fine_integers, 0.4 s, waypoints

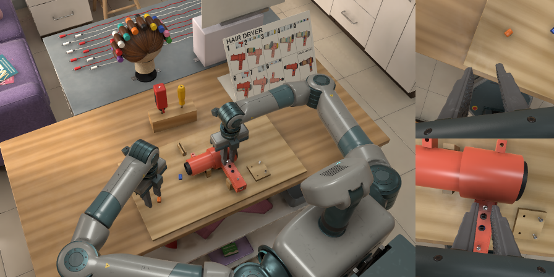R 548 -82 101, 0 0 -100, -19 -98 0, 21. L 539 247 180, 0 0 -100, 35 -94 0, 38. Base. Camera -149 546 1502, 47 -36 -80, -61 -80 0
54781,-8190,10146,-31237,3059,-2,2094,53876,24708,18031,30884,5532,4,3798,0,0,0

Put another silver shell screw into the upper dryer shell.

52316,-14496,12927,-31246,3059,15,2311,53869,24747,18027,30889,5534,9,3798,0,0,0
